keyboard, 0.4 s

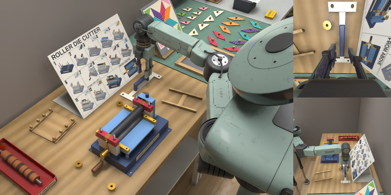R -7 942 1181, 1 100 0, -81 0 58, 36. Base. Camera 1022, 0 68 73, 100 -1 0

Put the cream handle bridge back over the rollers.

> f26
